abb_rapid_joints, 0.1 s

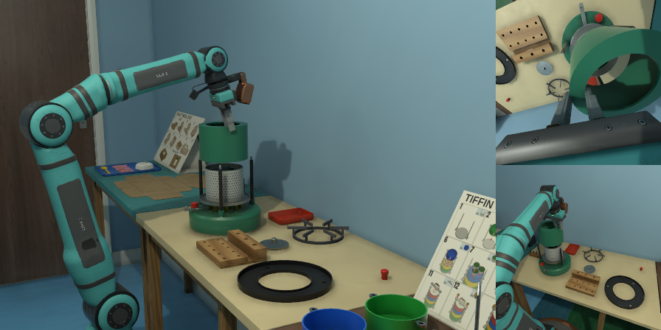R joints 10 -19 97 -3 87 13, 488 -86 357, 23 -10 -97, 39 92 0, 25. Camera -799 -1504 614, 68 71 -20, 72 -70 -2
MoveAbsJ [9.7,-18.8,97.0,-3.4,87.3,13.1], vmax, fine, tool0;
g_MoveTo 25.2;

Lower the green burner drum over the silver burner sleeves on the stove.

MoveAbsJ [9.9,-19.7,100.2,-3.0,84.5,13.1], vmax, fine, tool0;
g_MoveTo 0.4;
